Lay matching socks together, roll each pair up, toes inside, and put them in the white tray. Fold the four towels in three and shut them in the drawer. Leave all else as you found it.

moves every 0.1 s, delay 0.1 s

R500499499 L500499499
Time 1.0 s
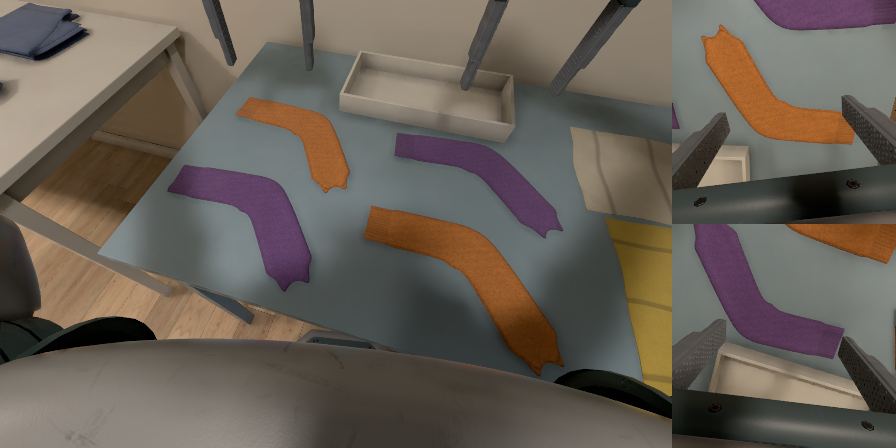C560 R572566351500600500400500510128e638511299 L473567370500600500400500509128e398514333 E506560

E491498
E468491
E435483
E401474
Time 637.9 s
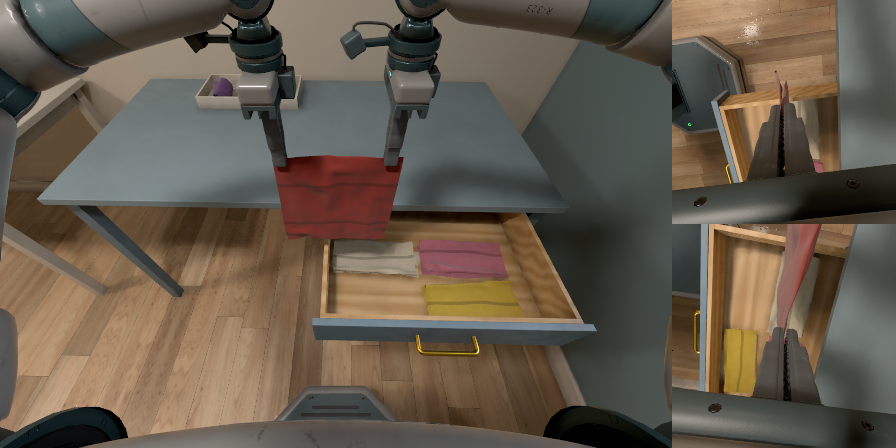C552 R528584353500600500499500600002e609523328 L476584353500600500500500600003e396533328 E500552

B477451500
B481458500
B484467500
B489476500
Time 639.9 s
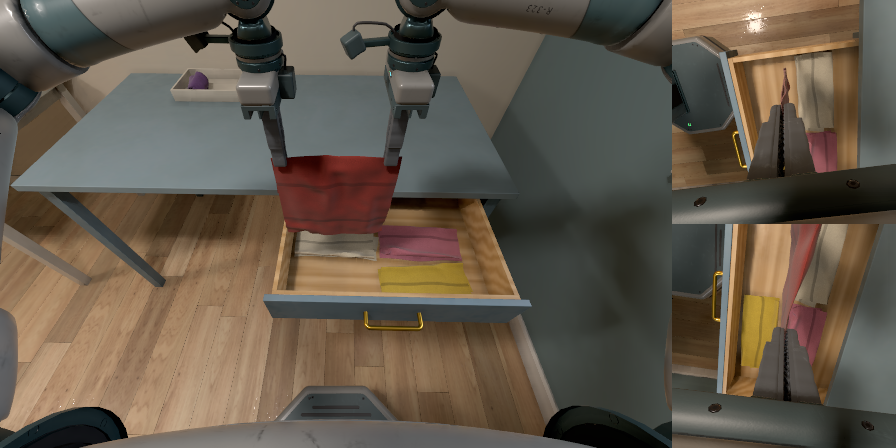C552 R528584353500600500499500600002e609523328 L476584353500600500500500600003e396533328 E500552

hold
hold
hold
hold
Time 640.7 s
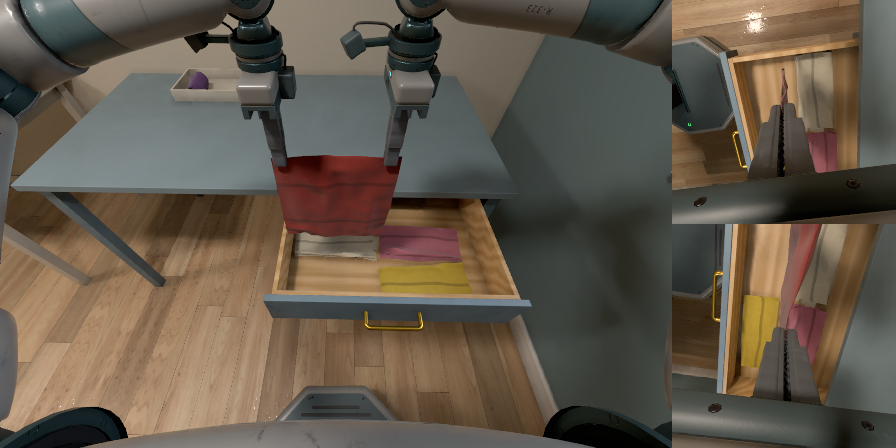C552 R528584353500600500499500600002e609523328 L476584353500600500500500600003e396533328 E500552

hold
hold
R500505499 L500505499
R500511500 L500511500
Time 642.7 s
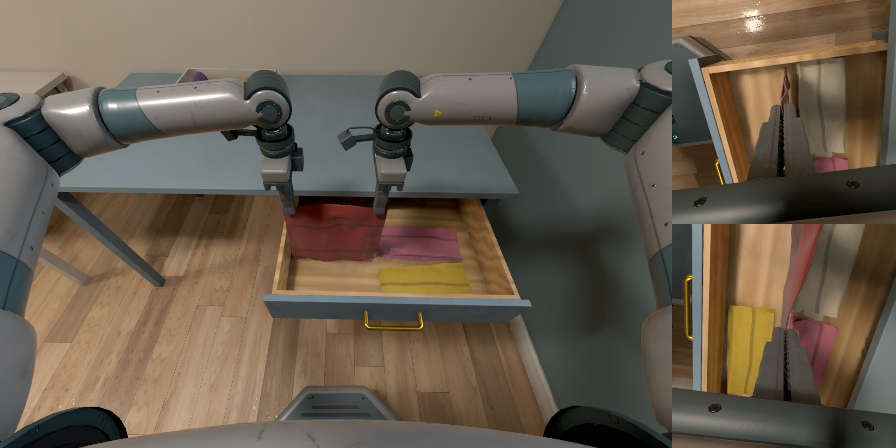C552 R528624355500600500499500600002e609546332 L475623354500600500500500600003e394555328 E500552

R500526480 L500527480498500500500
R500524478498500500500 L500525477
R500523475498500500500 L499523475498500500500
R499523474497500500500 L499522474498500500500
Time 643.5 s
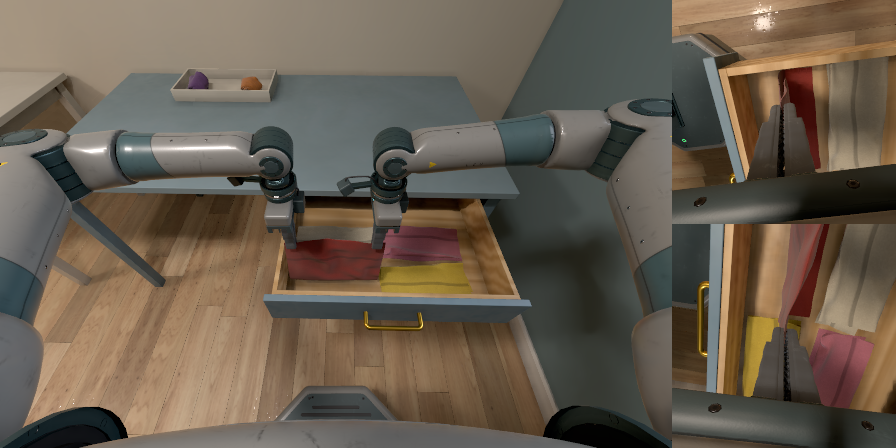C552 R528641341500600496499504600002e610558331 L475641341500600495500505600003e392567326 E500552

R500523475497500500500 L500523475497500500500
R500523474497500500500 L500524475497500500500e500516496
R500523475496500500500 L500523475497500500500e500514496
R500523475 L500523475496500500500
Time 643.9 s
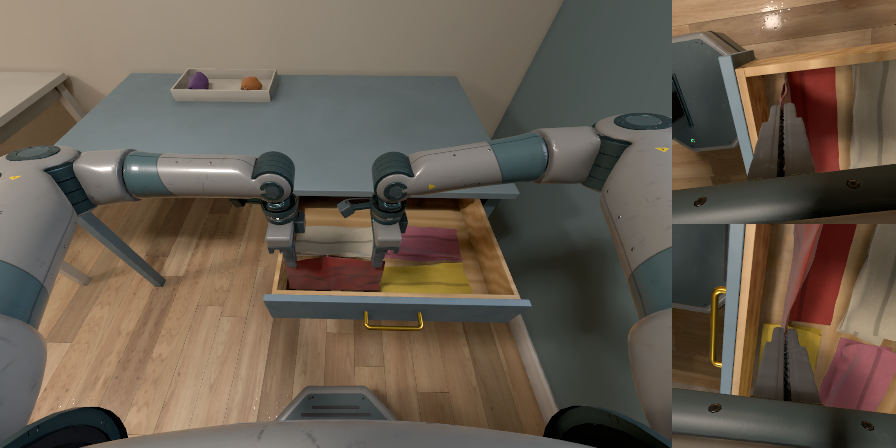C552 R528649333500600492499508600002e610562330 L475649332500600492499508600003e392573325 E500552

R500520479497500500500 L500519479
R500515483498500500500 L500515483
R500509489 L500509490499500500500
hold
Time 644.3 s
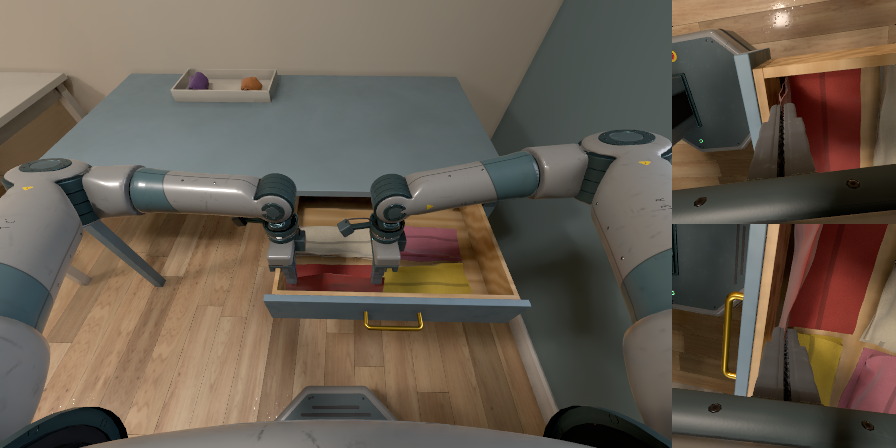C552 R528657326500599488499512599002e610568329 L475656325500599488499512599003e392578323 E500552

hold
hold
hold
hold
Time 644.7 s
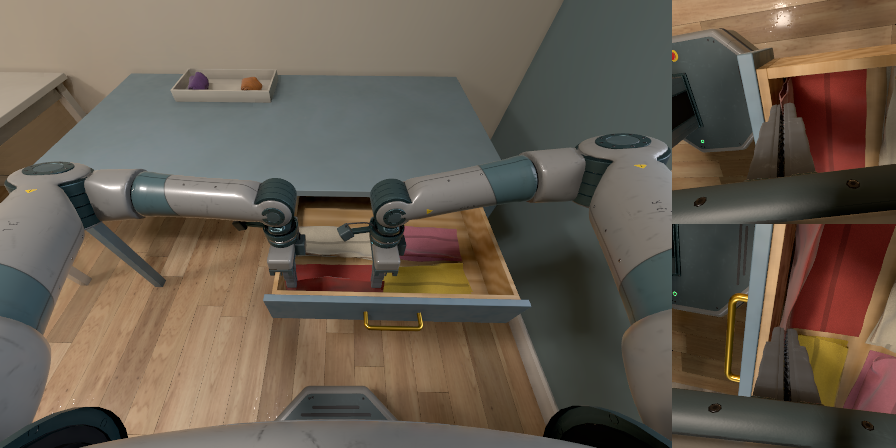C552 R528658324500599488499512599002e610569329 L475658324500599488499512599003e392578323 E500552

hold
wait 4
R499501504499500500500 L499501502499500500500
R498503508498500500500 L499503507498500499500
R498507514496500500500 L498508512496500499500
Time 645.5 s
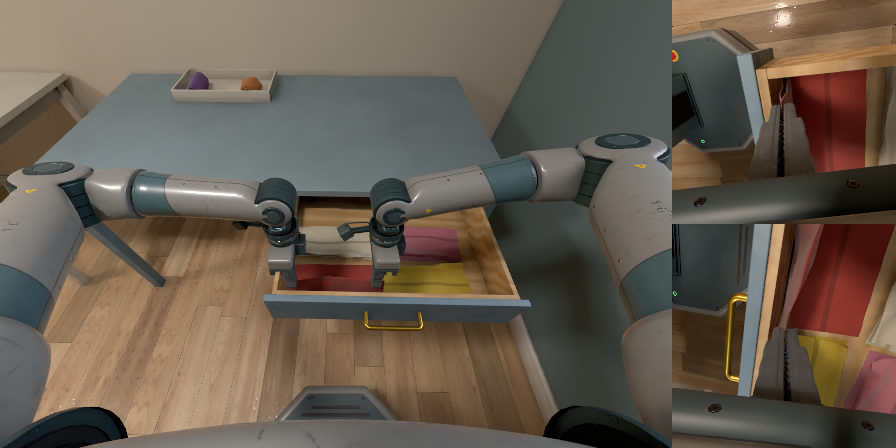C552 R527658326500599487499513599002e609569330 L475658325500599487500513599003e392579323 E500552

R498512516495500500500 L498513516495500499500
R499516518495500500500 L499517518495500500500
R500519518496500500500 L500519519496500500500
R500519518497500500500 L500519518497499500500
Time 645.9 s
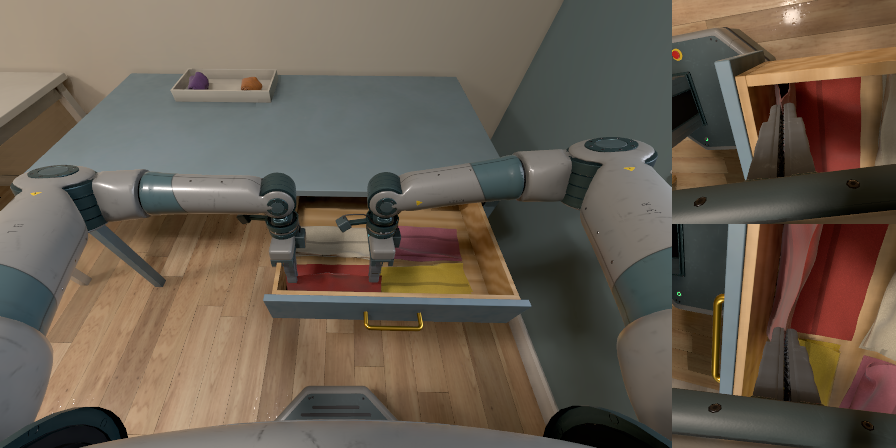C552 R527662331500598482499518598002e607571330 L475662330501598481500519598003e393580323 E500552

R500520518497500500500 L500519518497499500500
R500520518496500500500 L500520518497500500500
R500520518496500500500 L500520518496500500500
R500519518496500500500 L500520519496500500500
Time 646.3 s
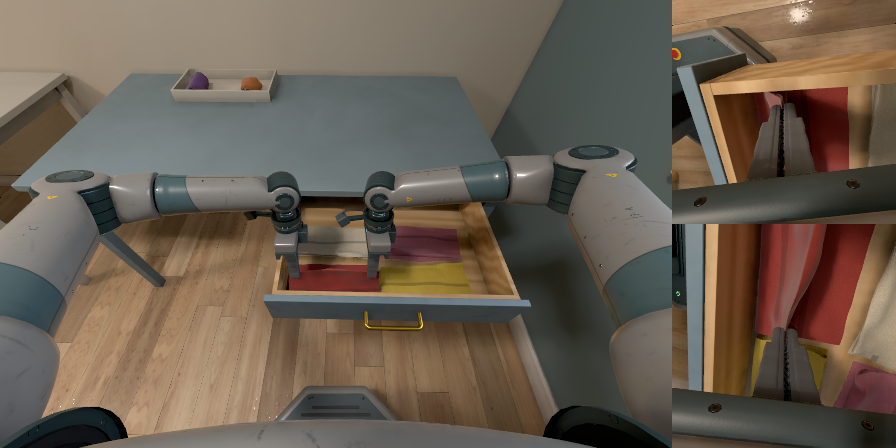C552 R527669337500597477499523597002e604575330 L475669336501597477499523597003e396583323 E500552

R500519518496500500500 L499519519496500500500
R500518519496500500500 L500518519496500500500
R500519519496500500500 L500518518496500500500
R500519519496500500500 L500518519496500500500
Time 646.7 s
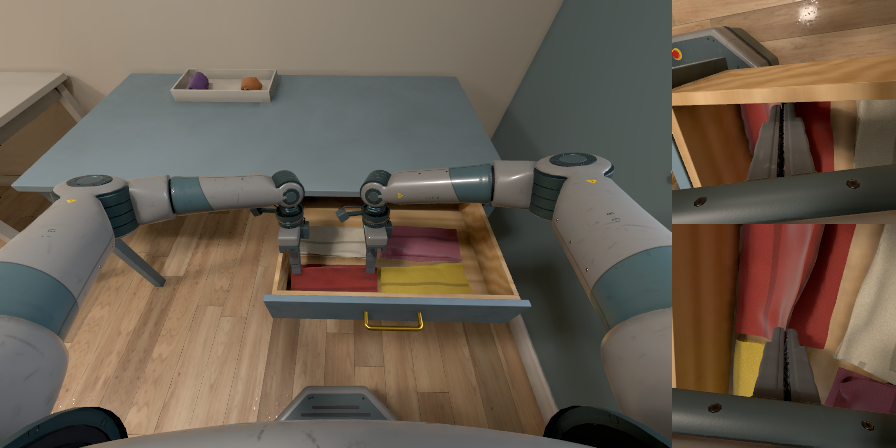C552 R527676343500596472499528596002e600579331 L474676343501596472499528596003e401587324 E500552

R500518519496500500500 L500518518496500500500
R499515516496500500500 L499516516496500500500
R500511512497500500500 L500512512497500500500
R500506507
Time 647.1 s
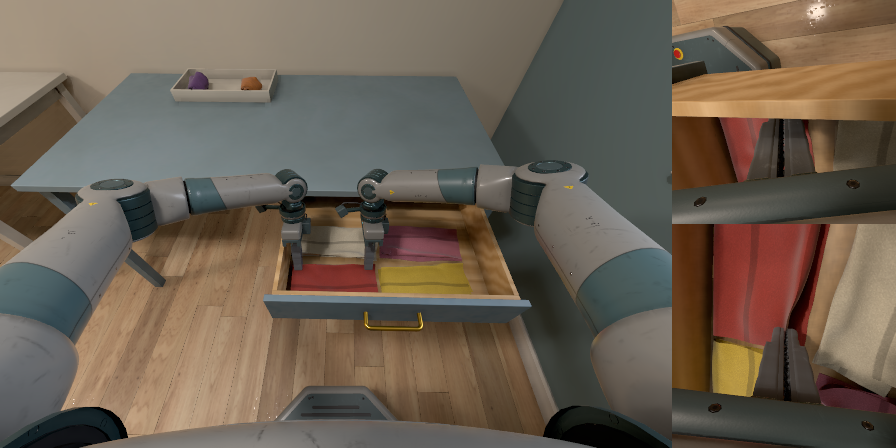C552 R527682349500594466499534594002e594584331 L474682349501594466499534594003e407590325 E500552

L500502503
hold
hold
hold
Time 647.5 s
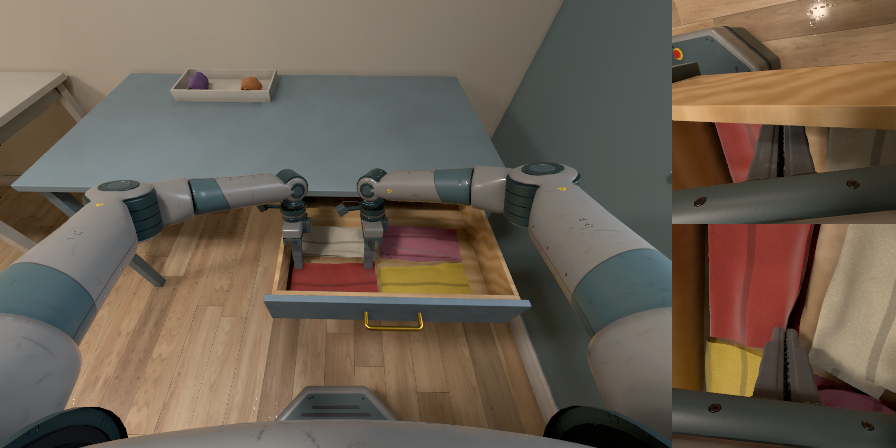C552 R527683351500594466499534594002e592585332 L474683350501594466500534594003e409591326 E500552

hold
hold
R500500500 L500499500
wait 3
R500498499499500500510 L500498500499500501510
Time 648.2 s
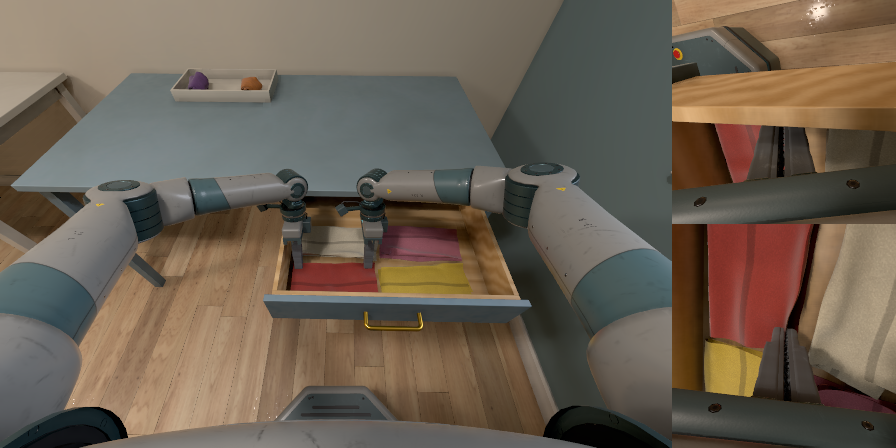C552 R527683351501594466499534594002e591585331 L474683351501594466500534594003e409591326 E500552

R500497500498500500511 L500498501498500501511
R500496502497500500500 L500496503497500501500
R500495503497501500509 L500495504497500500509
R500494505 L500494505
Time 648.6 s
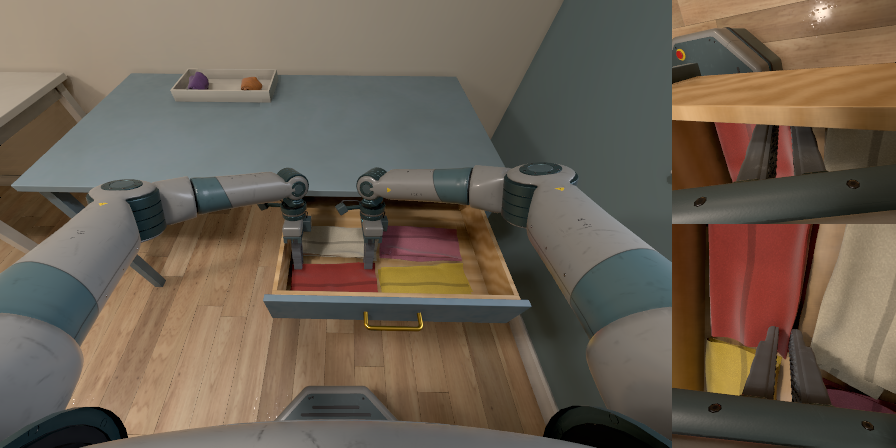C552 R527683352500593464499536593013e591585332 L474683351500593464499536593014e410591326 E500552

R500494505499500500505 L500494505499500500504
R500494505 L500494505
R500495503 L500495504
R500496502
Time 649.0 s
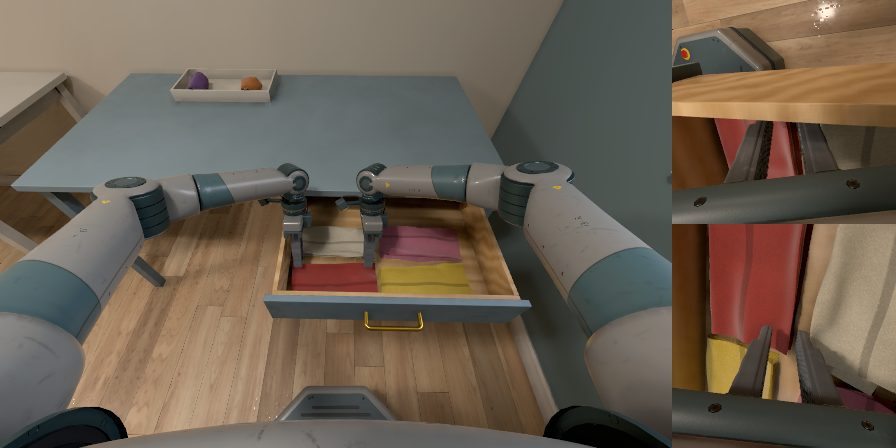C552 R527681353500593462500538593027e589585332 L474681353500593462499538593027e412590327 E500552

hold
hold
hold
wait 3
R500495503503500500500 L500494503502500500500e501494503
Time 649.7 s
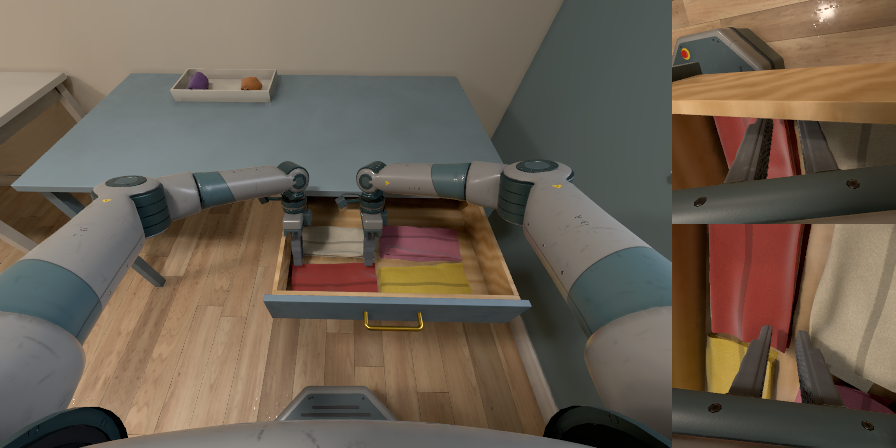C552 R527681354500593462499538593027e589584332 L474681354500593462499538593027e412590328 E500552

R501489507505500500500 L501488506505500500500
R501479508508500500500 L501478507509500500500
R501470505510500501500 L501470504511500500500
R500464500512500501500 L500464500512500500500
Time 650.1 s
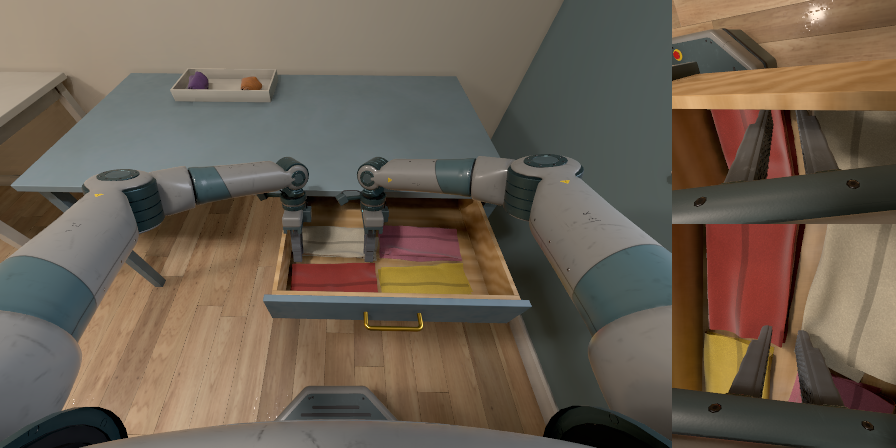C552 R527677356500595468499532595027e591582333 L474677356500595468499532595027e410587328 E500552

R500461497513500500500 L500461497512500500500
R500460494512500500500e521470500 L501460495511500500500
R501460493510500500500 L501460493510500500500
R501460492508500500500 L500460492509500500500e485477500
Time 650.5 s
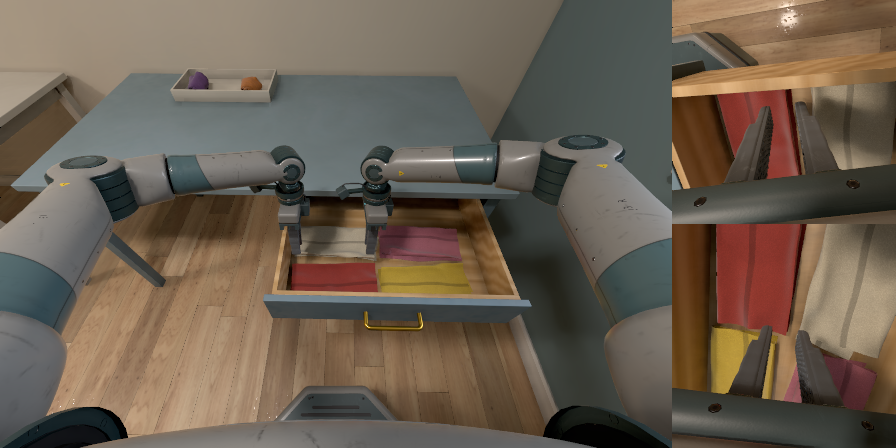C552 R527664356500598482499518598027e599572333 L474664355500598482499518598027e402579328 E500552

R501460491507500500500 L500460491508500500500e486476500
R501460491507500500500 L500460491507500500500e488476500
R501460490507500500500 L501460490507500500500
R500460490507500500500 L501460490506500500500
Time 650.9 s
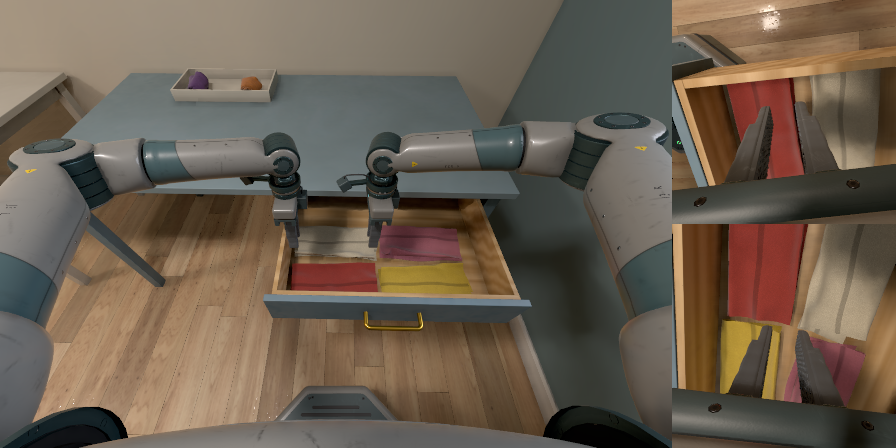C552 R527651353500600491499509600027e605563332 L474651353500600492499508600027e397571327 E500552

R500461491506500500500 L500462490506500500500
R500467491505500500500 L500467491505500500500
R500474493504500500500 L500474493504500500500
R501484495 L500483496
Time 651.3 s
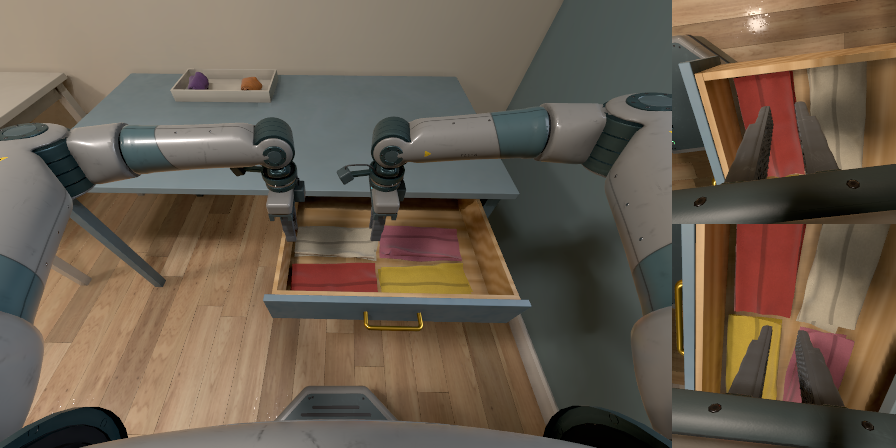C552 R527639351500600499499501600027e608555332 L475639350500600499499501600027e394565327 E500552

hold
hold
L500499499
hold
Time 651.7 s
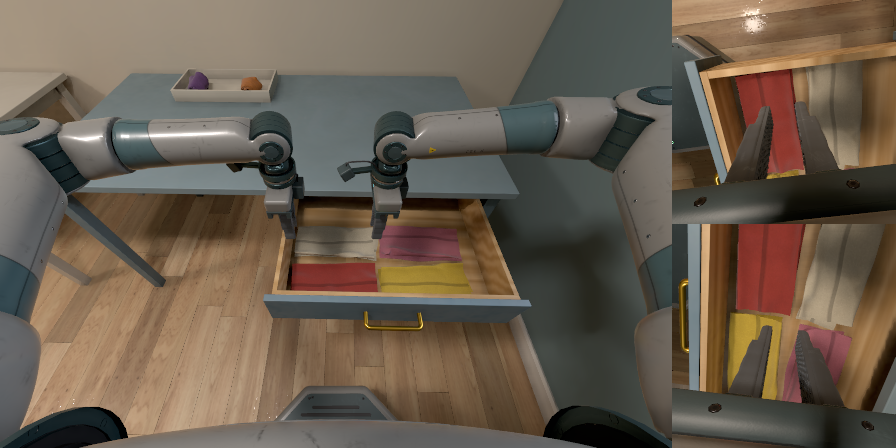C552 R527636350499600500499500600027e609553331 L475636349500600500499500600027e393562327 E500552

hold
hold
hold
L500499498
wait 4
R500495499e498495501 L500495499e502495501
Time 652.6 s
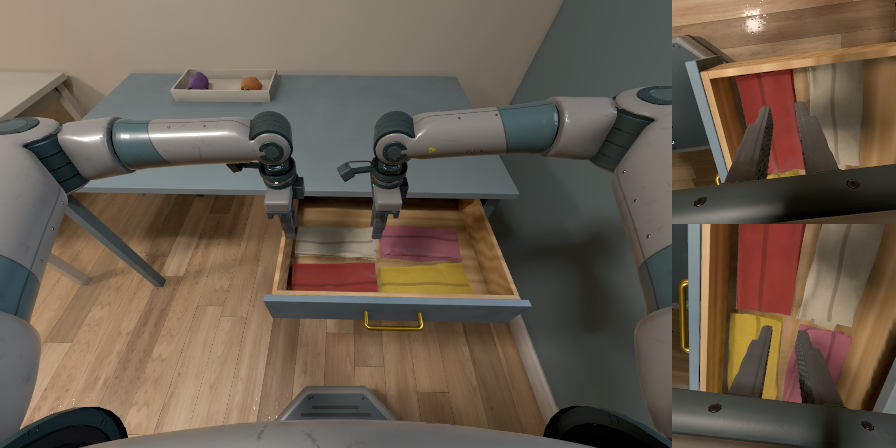C552 R527636350499600500499500600027e609553331 L475636349500600500499500600027e393562327 E500552

R500488499e498488501 L501488499e502487501
R500478499e498478501 L501478499e502478501
R500470499e499472501 L500470499e502471501
R500464498e499469501 L500464499e501469501
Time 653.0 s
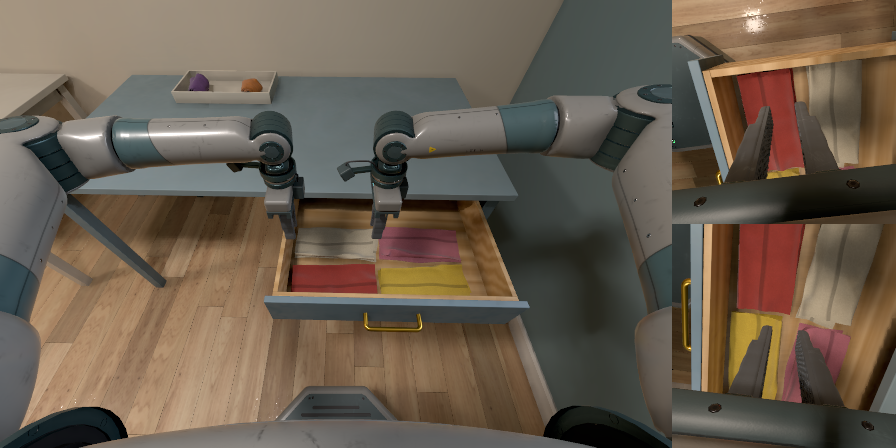C552 R527636350500600500499500600027e609552331 L475636349500600500499500600027e393562327 E500552

R500467499e499472501 L500467499e501472501
R500473499e499477501 L500473499e501477500
R500475499e499477501 L500475499e501477500
R500473499e499475501 L500473499e501475500
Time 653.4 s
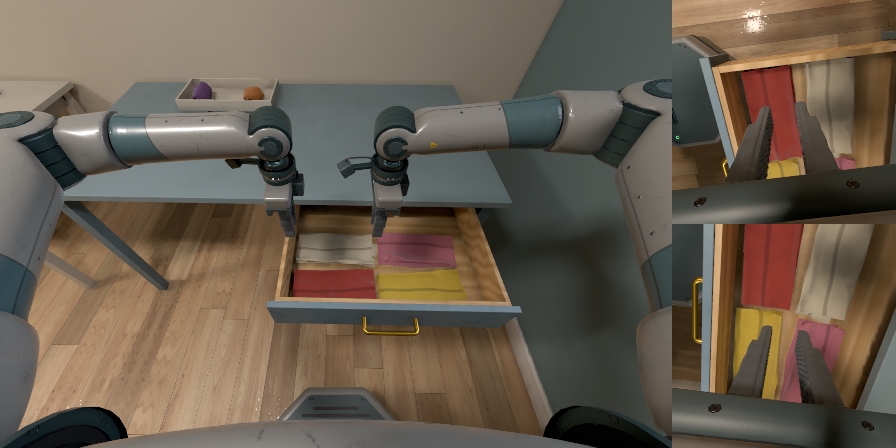C552 R527634350500600500499500600027e609551332 L475633349500600500499500600027e393560327 E500552

R500472499e498474501 L500473499e501474500
R500477499e498477501 L500478498e501476500
R500486499e497485501 L500486498
hold
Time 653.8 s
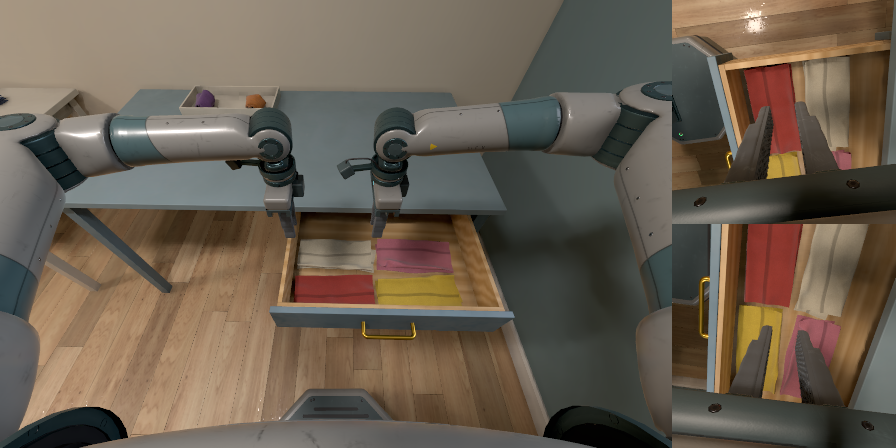C552 R527635350500600500499500600027e609552331 L475635349500600500499500600027e393561327 E500552

hold
hold
hold
hold
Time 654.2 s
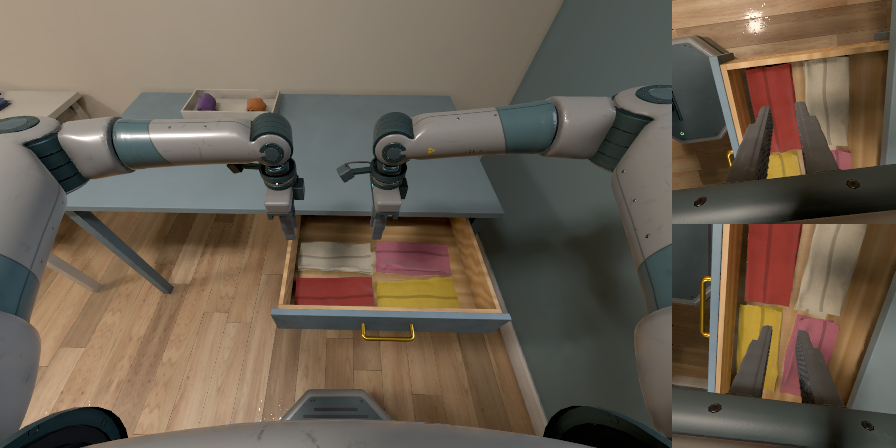C552 R527636350500600500499500600027e609553331 L475636349500600500499500600027e393562327 E500552

L500498499
R501500496
R503504490501500500500
R505509480
R508516469502500500500
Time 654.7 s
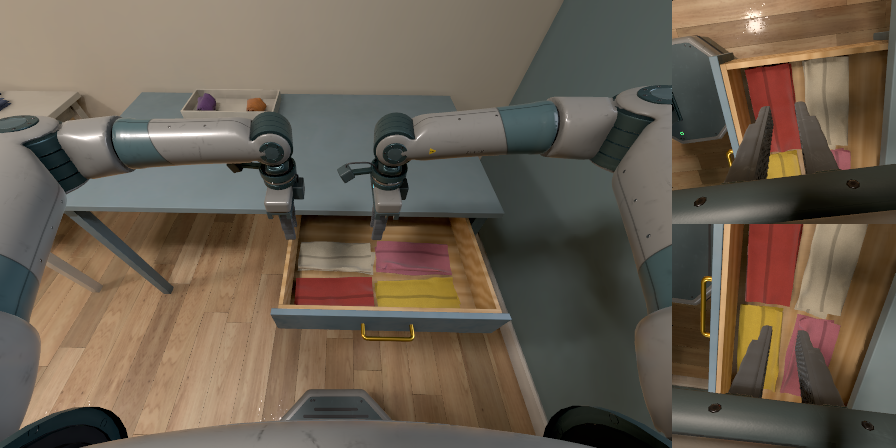C552 R528637349500600500499500600027e609553331 L475636349500600500499500600027e393562327 E500552

R509520460502500500500
R511524456502500500500
R511525456502500500500
R511527456502500500500
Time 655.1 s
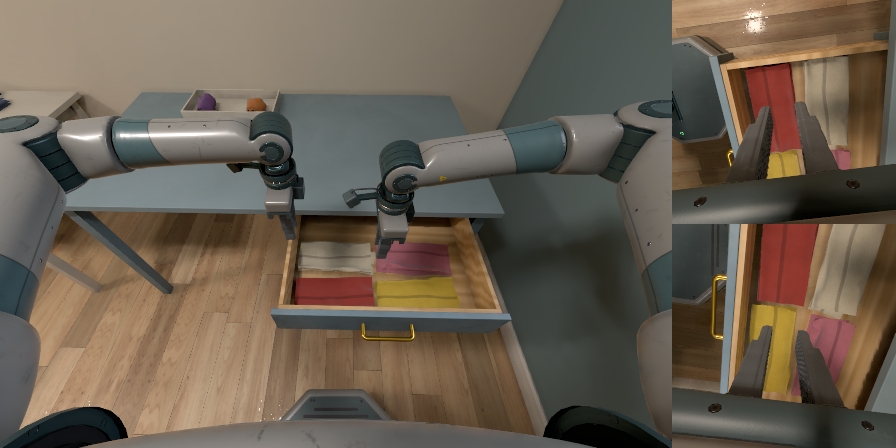C552 R530643338500600503499497600027e613557329 L475636349500600500499500600027e393562327 E500552

R510527457503500500500e507522493
R510529458503500500500
R510530459503500500500
R510532461504500499500
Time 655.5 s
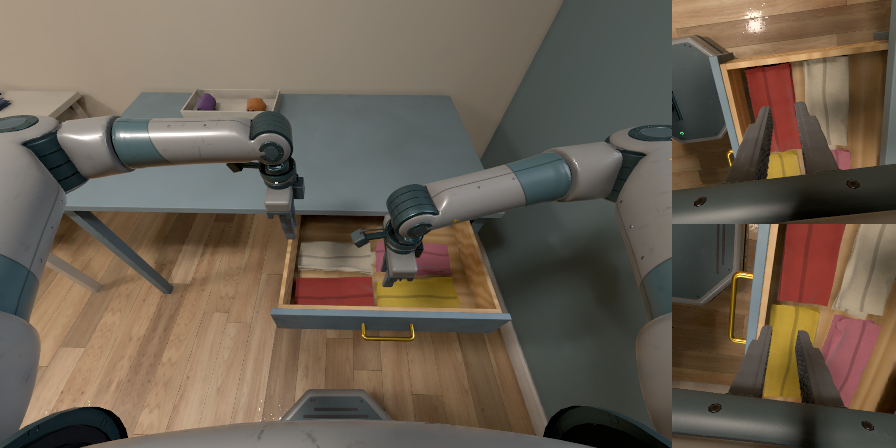C552 R534652324500600506499494600027e616565326 L475636349500600500499500600027e393562327 E500552

R509535463505500500500
R508537465506500500500
R508538467507500500500
R508540469508500500500e498541485
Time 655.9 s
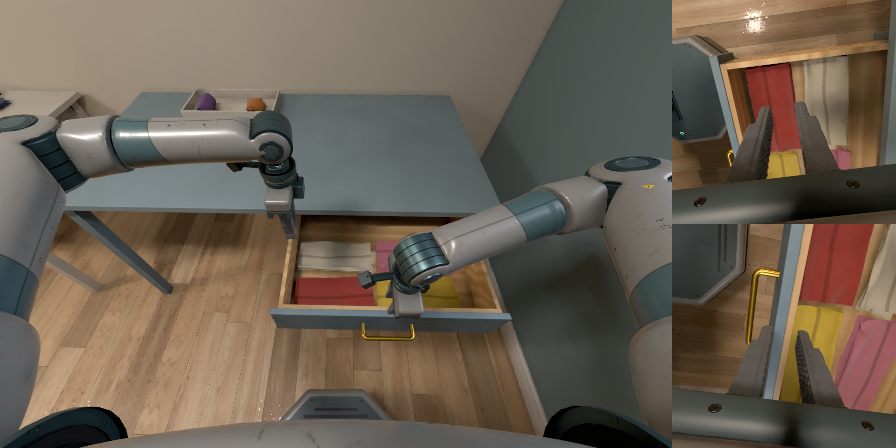C552 R537664312500599511499489599027e617577323 L475636349500600500499500600027e393562327 E500552

R507541472509500500500
R505543475512500500500
R502540479513500500500
R500531485512500500500e491537485
